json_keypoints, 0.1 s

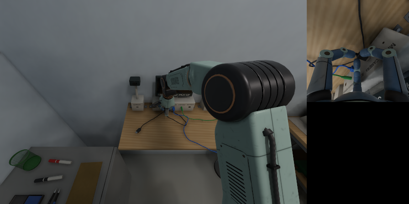R 541 131 39, 14 0 -99, 99 0 14, 15, tips 0 -15 133, 16 5 134, -14 5 133. Base. Head 0 44. Camera 54 210 591, 72 0 -70, 0 -100 0
{"arm": {"points": [525.2, 131.8, 158.2, 523.9, 131.5, 36.9, 559.0, 131.3, 41.7], "thumb": [0.0, -15.5, 132.6], "index": [15.7, 5.2, 133.7], "middle": [-14.1, 5.4, 133.1]}, "base": [0.0, 0.0, 0.000], "head": [0.001, 0.769]}

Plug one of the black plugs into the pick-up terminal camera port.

{"arm": {"points": [524.0, 131.8, 159.8, 535.8, 131.4, 40.0, 556.1, 131.3, 43.8], "thumb": [0.0, -10.7, 130.0], "index": [6.3, 3.6, 128.4], "middle": [-5.9, 4.1, 128.3]}, "base": [0.1, 0.0, 0.000]}
